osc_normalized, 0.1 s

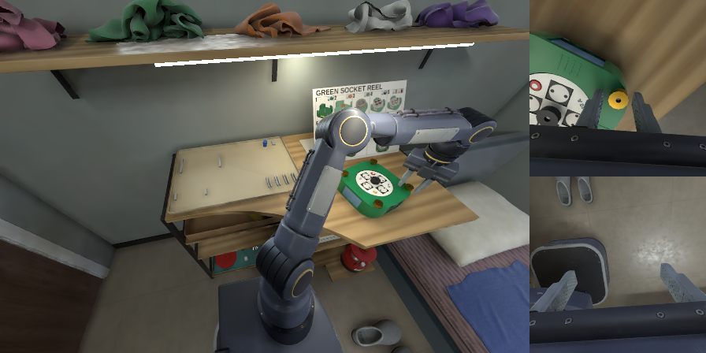R 329 -348 842, 0 0 -100, 0 -100 0, 110. L 533 350 859, 0 0 -100, 60 -80 0, 38. Base. Head 78 47. Camera -12 78 1310, 14 67 -73, 98 -20 0

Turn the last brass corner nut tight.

[0.000, 0.000, 0.000, 0.000, 0.000, 0.000, -1.00, 0.003, -0.006, 0.001, -0.002, 0.003, 0.305, 0.31, 0.000, 0.000, 0.000, 0.000, 0.000]
